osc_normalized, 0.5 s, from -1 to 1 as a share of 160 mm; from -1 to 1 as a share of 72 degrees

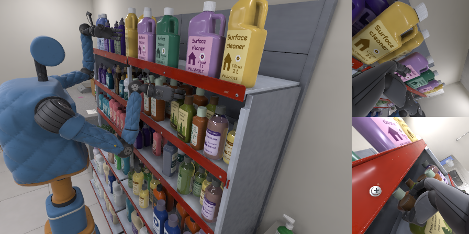R 564 -311 1574, 98 5 -18, 5 -100 -2, 34, tips 17 21 123, 26 71 125, 6 72 124, -14 42 57. L 379 136 1850, -9 -99 8, -97 11 23, 96, tips 17 13 122, 29 -106 123, 6 -107 125, -18 -107 121. Camera -11 -1023 1812, 57 73 -38, 80 -59 7

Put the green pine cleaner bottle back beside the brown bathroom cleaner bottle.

[-0.001, 0.002, -0.073, 0.000, 0.002, 0.001, 0.60, -0.016, -0.046, 0.026, -0.001, 0.029, 0.011, 0.000, 0.032, 0.018, 0.000, 0.000, 0.000, 0.000, 0.005, 0.000, 0.000, 0.000, 0.000, -1.00, 0.000, 0.000, 0.000, 0.000, 0.000, 0.000, 0.000, 0.000, 0.000, 0.000, 0.000, 0.000]
